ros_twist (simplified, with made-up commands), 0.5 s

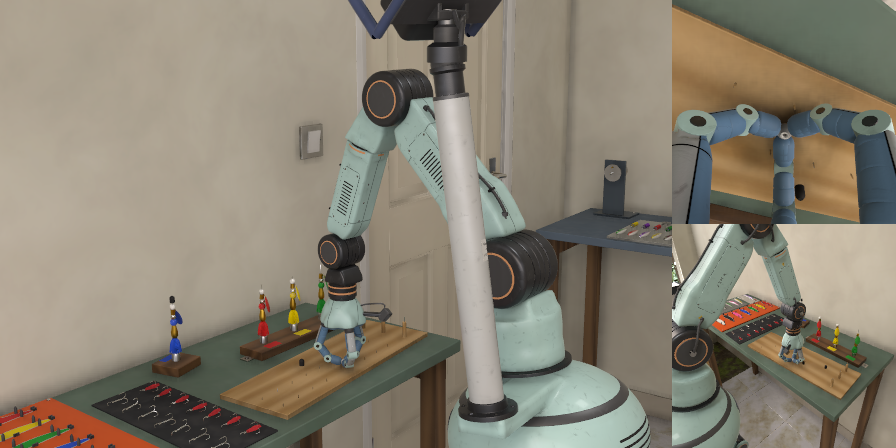R 369 -24 10, 0 0 -100, 5 100 0, 8, tips 0 -12 132, 11 6 132, -11 6 132. Base. Camera -676 1250 679, 62 -75 -22, -77 -63 -2

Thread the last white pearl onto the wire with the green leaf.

twist: {linear: {x: 0.071, y: -0.059, z: 0.133}, angular: {x: 0.00, y: 0.00, z: 0.00}}
gripper: {position: 0.000}
thumb: {thumb_x: 0.000, thumb_y: 0.002, thumb_z: -0.001}
index: {index_x: 0.000, index_y: 0.000, index_z: 0.000}
middle: {middle_x: 0.000, middle_y: 0.000, middle_z: 0.000}
cmd_vel: {linear: {x: 0.000, y: 0.000}, angular: {z: 0.000}}
